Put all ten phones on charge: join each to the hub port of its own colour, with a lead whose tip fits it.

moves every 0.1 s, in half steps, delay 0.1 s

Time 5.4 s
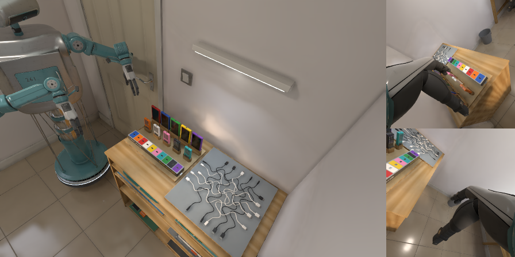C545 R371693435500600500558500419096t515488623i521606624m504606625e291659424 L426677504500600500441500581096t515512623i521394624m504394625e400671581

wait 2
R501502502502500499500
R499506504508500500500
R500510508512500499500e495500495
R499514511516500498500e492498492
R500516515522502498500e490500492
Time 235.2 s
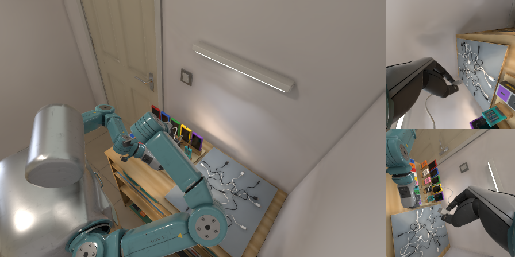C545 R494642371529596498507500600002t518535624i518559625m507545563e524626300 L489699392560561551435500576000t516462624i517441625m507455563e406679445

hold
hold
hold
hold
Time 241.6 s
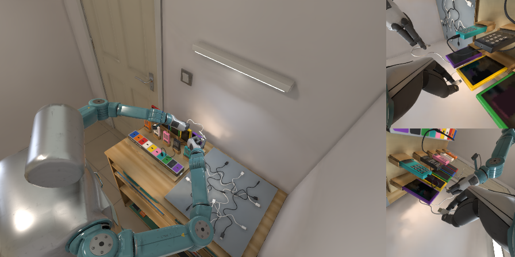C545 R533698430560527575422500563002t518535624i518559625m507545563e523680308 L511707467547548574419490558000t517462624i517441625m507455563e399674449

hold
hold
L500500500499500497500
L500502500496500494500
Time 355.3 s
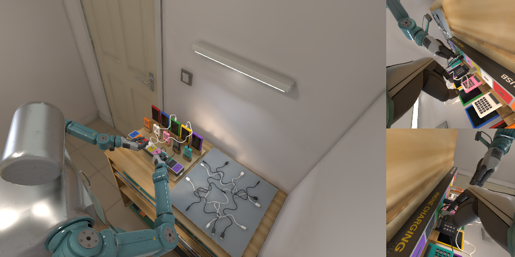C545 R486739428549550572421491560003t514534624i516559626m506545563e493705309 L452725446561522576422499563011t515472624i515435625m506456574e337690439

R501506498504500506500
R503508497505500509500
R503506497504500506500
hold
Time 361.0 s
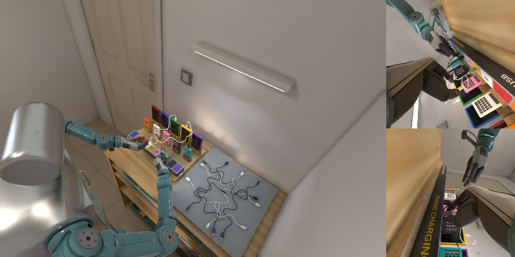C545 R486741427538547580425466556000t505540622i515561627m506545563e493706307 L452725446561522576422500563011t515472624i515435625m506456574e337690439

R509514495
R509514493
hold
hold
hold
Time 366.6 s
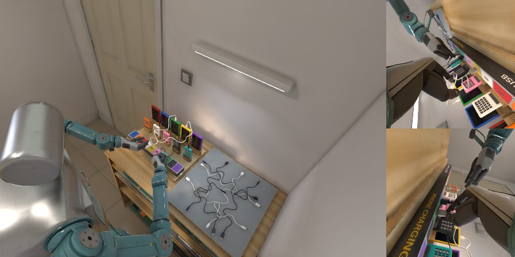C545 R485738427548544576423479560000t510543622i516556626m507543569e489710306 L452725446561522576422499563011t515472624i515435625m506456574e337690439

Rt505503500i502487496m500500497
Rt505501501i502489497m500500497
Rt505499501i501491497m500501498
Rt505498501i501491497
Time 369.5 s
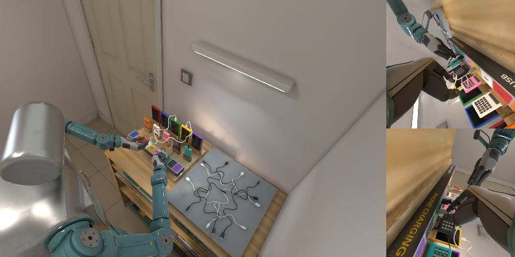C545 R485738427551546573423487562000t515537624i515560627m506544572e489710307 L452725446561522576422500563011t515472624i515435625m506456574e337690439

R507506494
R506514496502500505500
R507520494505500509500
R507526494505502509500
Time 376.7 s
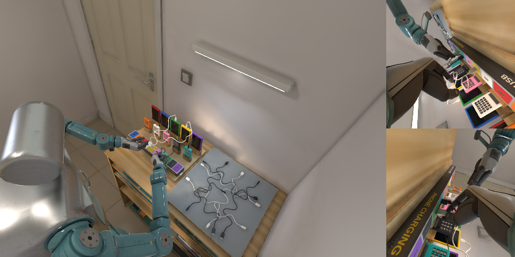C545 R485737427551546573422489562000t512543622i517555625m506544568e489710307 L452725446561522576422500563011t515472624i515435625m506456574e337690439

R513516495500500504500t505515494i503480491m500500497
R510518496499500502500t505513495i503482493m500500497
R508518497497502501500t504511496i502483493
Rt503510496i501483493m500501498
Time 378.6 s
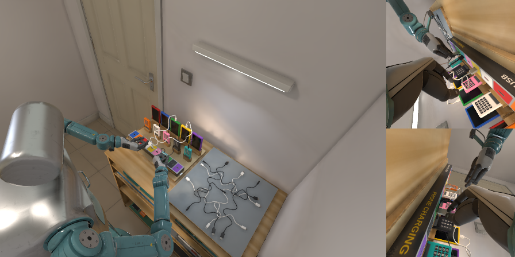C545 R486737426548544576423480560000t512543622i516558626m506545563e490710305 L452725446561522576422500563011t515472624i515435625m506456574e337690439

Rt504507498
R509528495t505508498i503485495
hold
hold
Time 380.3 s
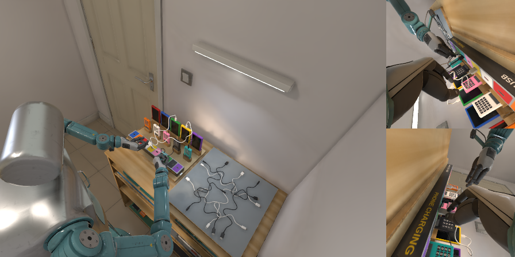C545 R486739426548544576423479560000t512542623i515560627m506544568e489710305 L452725446561522576422500563011t515472624i515435625m506456574e337690439

R506522496t503495501i501496499m500500502 L502498501497500501500t500504500i500497500
R503518497t502490501i500502499m500500502 L504494502497500503500i500497500
R503510497t501487501i500506499m500499503 L504486500494500504500
R499500497i500506499m500499503 L506478496491500507500
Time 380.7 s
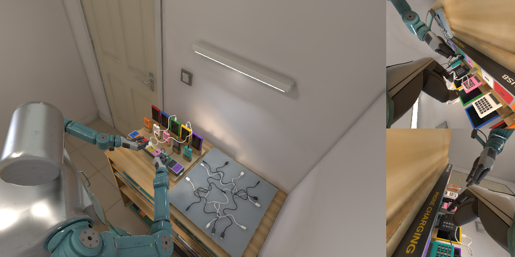C545 R487739426548545576423479561002t515536624i515562627m506544571e489710305 L452724446561524576422500563016t514475624i515432625m506456574e337689440

R492488494t500494500i500505499m500500502 L507470494487500510500t501500500
R487476490i500504499m500501502 L507466494485500511500
R485462485i500501500 L508464492484500513500
R486450481 L507464494484500513500
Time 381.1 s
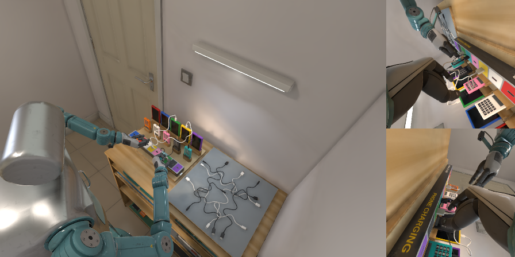C545 R485737424548546574423481561015t515526624i515569625m506543574e489710304 L454719445559534573422500563017t515475624i515432625m506456574e339683444

R489438478496500498500 L507464494484500513500
R498426478492500499500i500499500 L508464492484500513500
R508416482484498498500 L508466492484500513500
R517412485477498497500 L508466492484500513500
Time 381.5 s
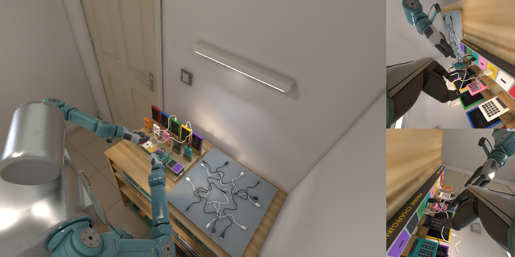C545 R484721419548549572423484562016t515526624i515569625m506544575e495706301 L455710443555549568422500563017t515475624i515432625m506456574e344674448

R516420487476498496500 L506470496485500511500
R515436489476498496500 L506474496487500510500
R512454492482498497500 L504482495491500507500
R507470494487500499500 L503488497494500504500
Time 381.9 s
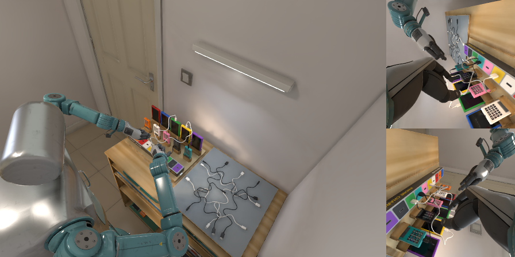C545 R487707417549558565422496563016t515526624i515569625m506544575e503695305 L456705442551559563422500563017t515475624i515432625m506456574e346671450

R503486497494500500500 L501494498497500503500
L500498500
hold
hold
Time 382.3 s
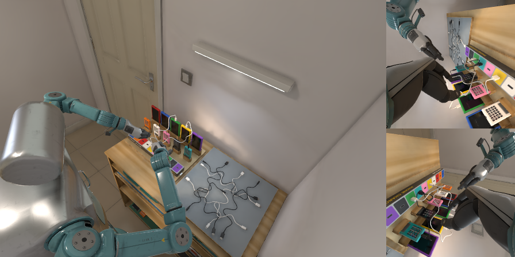C545 R488703416549562562422500562016t515526624i515569625m506544575e505690307 L456703441549562561422500563017t515475624i515432625m506456574e347670451

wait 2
B499503500
B495512501
B492521501
B491523501
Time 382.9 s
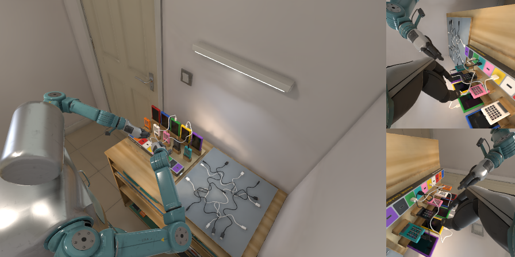C545 R486703417549562562422500562016t515526624i515569625m506544575e503690308 L455703442549562561422500563017t515475624i515432625m506456574e345670452

B495514500
hold
hold
hold
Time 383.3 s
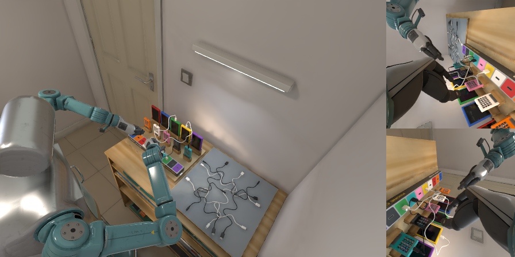C545 R479703421549562562422500562016t515526624i515569625m506544575e497690312 L448703446549562561422500563017t515475624i515432625m506456574e339670455

hold
hold
hold
R500500500
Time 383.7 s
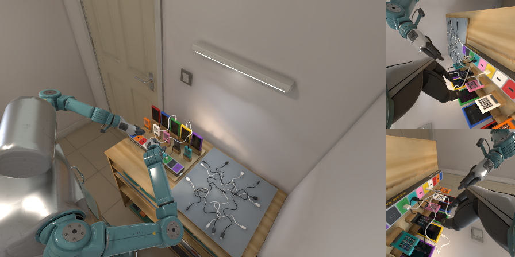C545 R480703420549562562422500562016t515526624i515569625m506544575e498690312 L449703446549562561422500562017t515475624i515432625m506456574e339670455

hold
hold
hold
R507502494 L503500493
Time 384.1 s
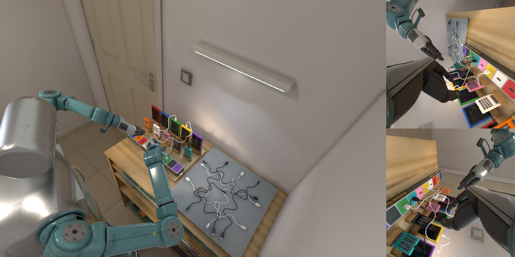C545 R480703420549562562422500562016t515526624i515569625m506544575e498690312 L449703446549562561422500562017t515475624i515432625m506456574e339670455

R512504486497502501500 L505500483500502500500
R524508473496504505500 L508498466500504500500
R535510463493504506500 L512498451500506500500
R549514449492506508500 L517498433500508500500
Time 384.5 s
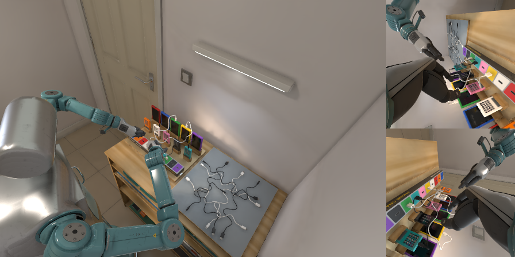C545 R482704417549563560423500563016t515526624i515569625m506544575e499690309 L450703442550562561423500564017t515475624i515432625m506456574e341671455

R560516440490508509500 L522498420500510500500
R564518434489508511500 L525498415500510500500
R565518432488508512500 L524498412500510500500
R565520432487508510500 L524498412500510500500
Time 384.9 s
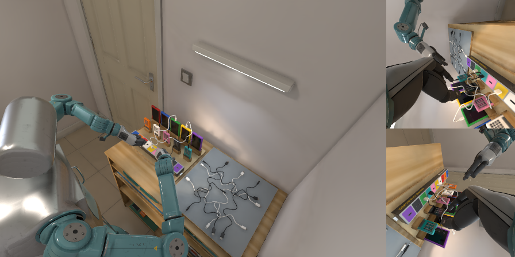C545 R494708405548570553426499567016t515526624i515569625m506544575e502687296 L454703426554562557427500569017t515475624i515432625m506456574e352677455

R562520435487508510500 L522496416500510500500
R554516444490508509500 L518498430500508500500
R542512457492506508500 L515498443500506500500e553512487
R528508470494504504500 L510498461500506500500e538506492
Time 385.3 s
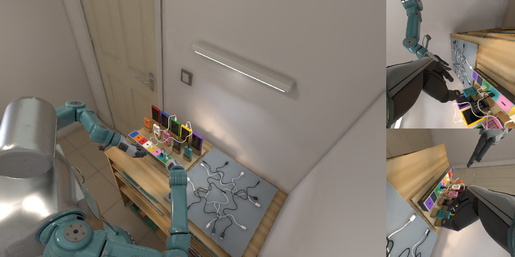C545 R508712390544578544430500572016t515526624i515569625m506544575e504683282 L459702407558562553432500574017t515475624i515432625m506456574e370684452

R518504482497502503500 L506500476e522504494
R508502492 L502502490
R503500499 L502500496
hold
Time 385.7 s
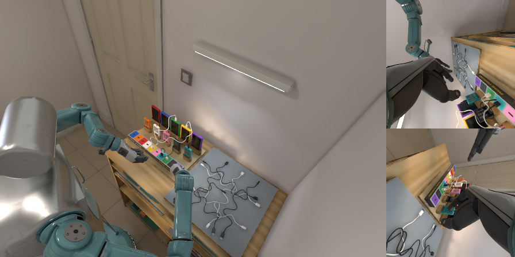C545 R511713386543580542431500573016t515526624i515569625m506544575e504682280 L460702402559562552434500575017t515475624i515432625m506456574e373684451

hold
hold
Rt500496501i499505501
Rt500484502i499517502
Rt500472501i500529500
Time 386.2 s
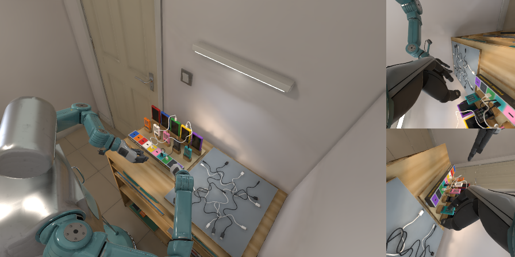C545 R511713386543580541431500573019t515523625i515572626m506544575e504682280 L460702402559562552434500575017t515475624i515432625m506456574e373685451

Rt501468498i501529497
Rt501477496i501519496
hold
hold
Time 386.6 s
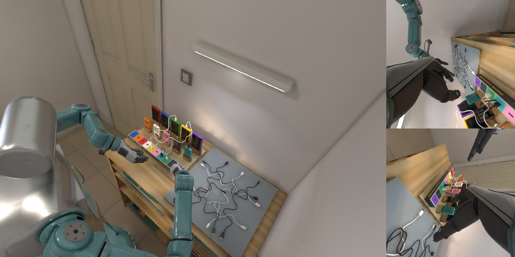C545 R511713386543580542431500573070t516489623i515604624m506544575e504682280 L460702402559562552434500575017t515475624i515432625m506456574e373685451

hold
hold
hold
R501500498500502500500 B500499502
R500500496 B500498504
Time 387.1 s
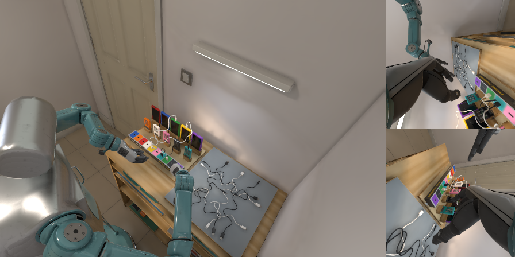C545 R511713386544580541431500573072t515488623i515605623m506544575e504682280 L460702402559562552434500575017t515475624i515432625m506456574e373685451

R501500492500502500500 B500497506
R501500492500504500500 B500496508
R502500490500504500500 B500495510
R501500487500504500500 B500494512
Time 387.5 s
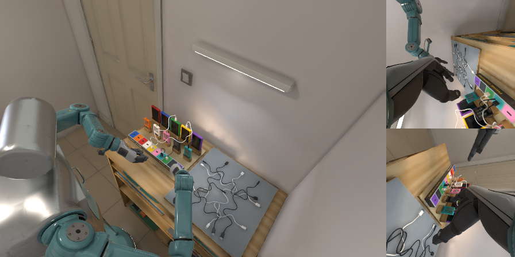C545 R511713386544580541431500573072t515488623i515605623m506544575e505682280 L460702403558562553432500574017t515475624i515432625m506456574e371685450

R502500486500506500500 B500493513
R502502486500506500500 B501492515
R503502484500508500500 B501492517
R502500483500508500500 B500491518
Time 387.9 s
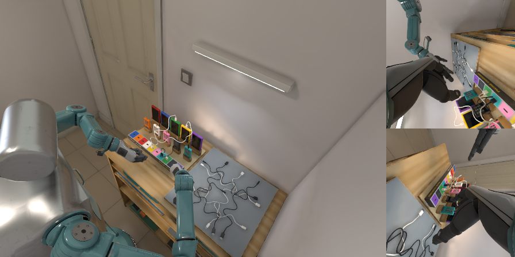C545 R511713386544580542431500573072t515488623i515605623m506544575e509682280 L459702404556562556429500571017t515475624i515432625m506456574e369685447

R501500480500508500500 B500490519
R500500478500508500500 B500490521
R502500479500508500500 B500489522
R502500480500510500500 B501489522
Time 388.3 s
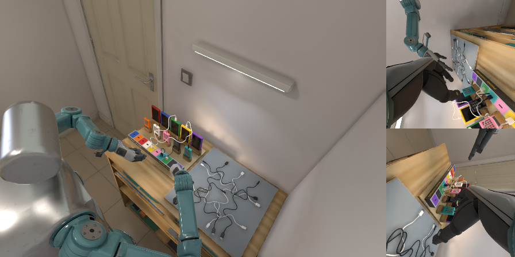C545 R511713386544580542431500573072t515488623i515605623m506544575e514681280 L457702405552562559425500566017t515475624i515432625m506456574e364685442

R503500479500510500500 B501489523
R503500476500510500500 B501488523
R502500478500510500500 B500488523
R503500478500510500500 B500488523
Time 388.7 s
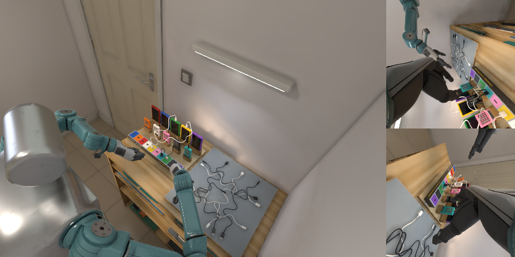C545 R511713387544580541432500573072t515488623i515605623m506544575e520680281 L455702406548562563420500561017t515475624i515432625m506456574e360685437

R501500477500508500500 B500488524
R502500477500508500500 B501489523
R504500478500510500500 B501489522
R503500480500510500500 B500489522
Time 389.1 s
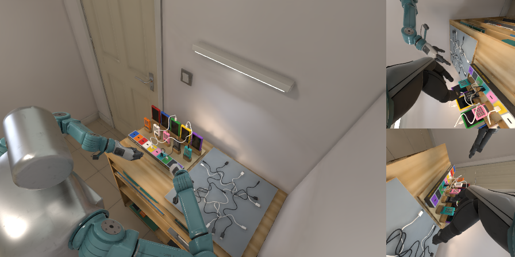C545 R511713387544580542431500573072t515488623i515605623m506544575e528679283 L452702407543562566416500554017t515475624i515432625m506456574e354685430

R503500480498508499500 B500489521
R501500480500508500500 B500490520
R501500483500508500500 B501491518
R500500484500506500500 B501492517
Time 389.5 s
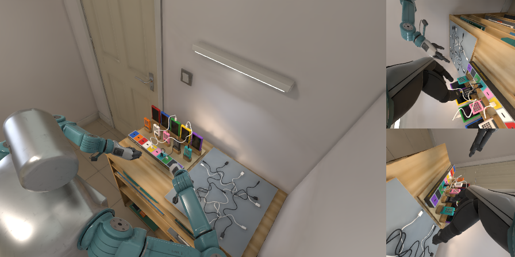C545 R510713387544580542431500573072t515488623i515605623m506544575e533678284 L450702408539562569413500549017t515475624i515432625m506456574e352685425

R501500484500506500500 B500492516
R502500486500506500500 B500493514
R501500487500504500500 B500494512
R500500492499504501500 B500495510
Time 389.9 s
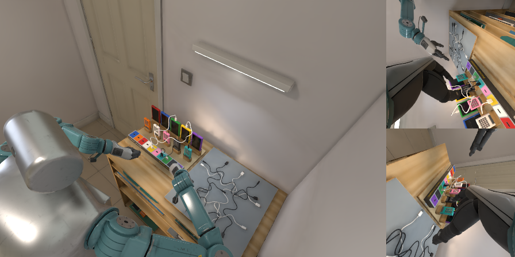C545 R510713387544580542431500573072t515488623i515605623m506544575e537677286 L449702408536562570411500545017t515475624i515432625m506456574e349685421

R501500493 B500496509
R501500493500502500500 B500497507
B500498504
R499500499500502500500
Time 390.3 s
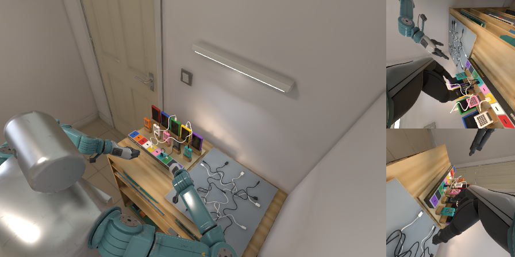C545 R510713387543580542431500572072t515488623i515605623m506544575e539676287 L448702409534562571410500543017t515475624i515432625m506456574e348685419

R500500500
hold
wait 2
R506502500500502503500t500510502i500490502
R511502500500506506500t500515502i500485502 L501500499500502500500
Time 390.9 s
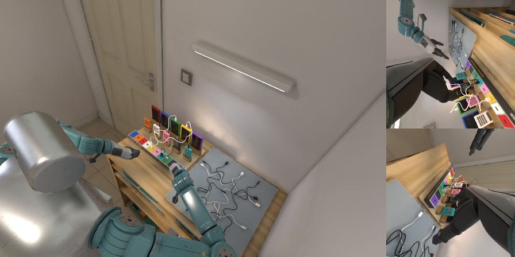C545 R510713387543580541431500573071t515488623i515605624m506544575e539676287 L448702409534562571410500543017t515475624i515432625m506456574e348685419

R520504500500512508500t500516498i500484495 L504500499500504500500
R528508500500518511500t500513493i500487490 L506500497500506500500
R540512498500524517500t500511486i501489483 L507500496500508500500
R547512499498528521500t500510485i501489487 L509500497500508500500
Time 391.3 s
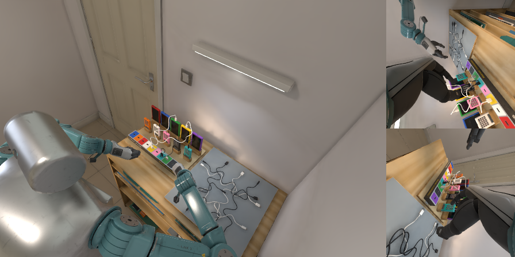C545 R515715387541583537439495579041t516508620i515583617m506544575e539676285 L449702408536562570411500546017t515475624i515432625m506456574e348684419

R550512499498530521500t501511489i501490493 L509500497500508500500
R551512501500530523500t501512495i501491499 L510500496500510500500
R552514499500530523500t500506498i500496499m500500498 L509500494500510500500
R554514498500530523500t500500499i500499500m500500499 L509500494500510500500
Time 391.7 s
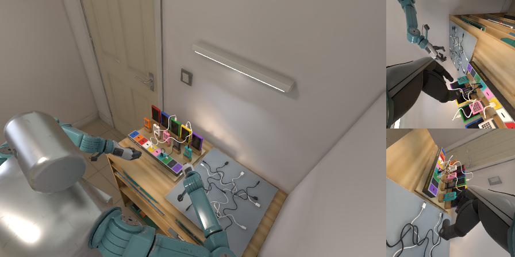C545 R525718387534590528460487591021t517522607i517571608m506544575e539674282 L451702407541562568414500552017t515475624i515432625m506456574e348683419

R551514498498530521500t500500499i500498500 L510500496500510500500
R551512498498532521500t500501500m500500501 L510500496500510500500
R551514501500532523500t500502500 L510500496500510500500
R552514499500530523500t501505499i501495498m500499500 L510500496500508500500
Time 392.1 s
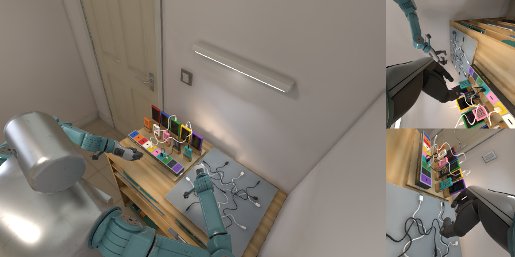C545 R535720386525595521481484597019t517522606i517569608m506544574e539674282 L453702406545562565418500557017t515475624i515432625m506456574e348682420

R551514498498530521500t501513496i502487495m500500497 L510500496500508500500
R551512498498530521500t500501500i500499500m499500500 L510500496500510500500
R551514498498530521500i499505502m500500501 L509500494500510500500
R554514498500530523500 L509500494500510500500
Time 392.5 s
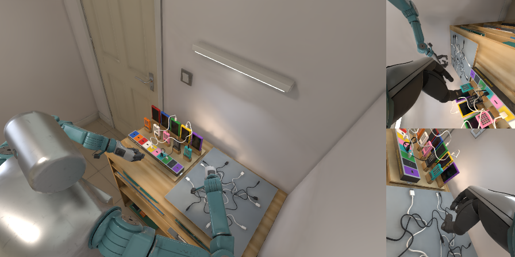C545 R545723385513598516506483598006t517531604i518561605m506544572e539675282 L455702405549562562422500562017t515475624i515432625m506456574e349681420

R554514498500530523500 L510500496500510500500
R552514499500530520500 L510500496500510500500
R551514498500532520500 L510500496500508500500
R552514497498532521500 L509500497500508500500
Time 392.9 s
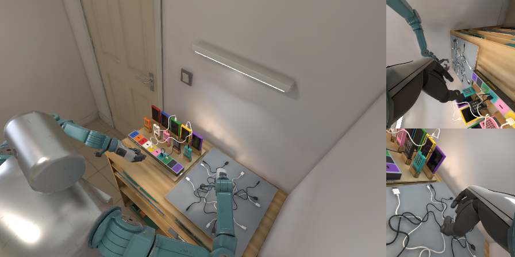C545 R557727385498599514533487594015t517525606i517568607m506543574e539677285 L457702404554561558427500569017t515475624i515432625m506456574e350679421

R552514497498530521500 L509498497499510499500
R550518496498528521500 L509500497500510500500
R544526496498526518500 L507500496500508500500
R540538495500522514500 L507500496500506500500
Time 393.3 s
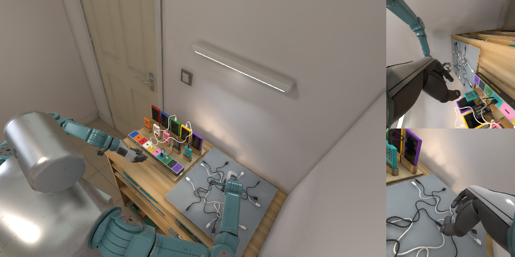C545 R568730384485598514554496584015t517525606i517568607m506543574e538680289 L459702403558561554432500573017t515475624i515432625m506456574e350677422

R531552495501516510500 L506500497500504500500
R523564495500510506500
R514566495 L501500499500502500500
R507558496
